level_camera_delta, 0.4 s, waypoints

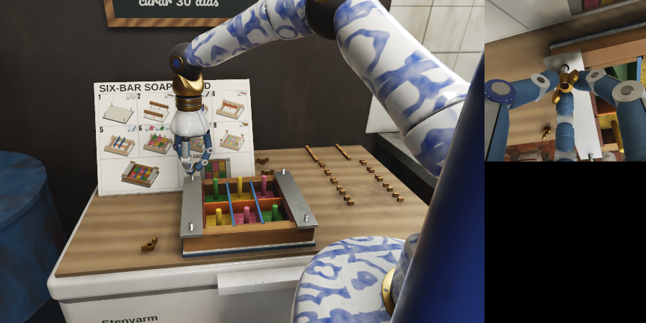R -123 374 694, -2 100 -2, 80 1 -60, 13, tips 0 -15 147, 13 8 146, -12 6 147. Base. Camera 1336, 0 46 89, 100 -1 0

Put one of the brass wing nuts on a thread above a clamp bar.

R500509501499500502487t500505498i498496498m502496498 B500500500
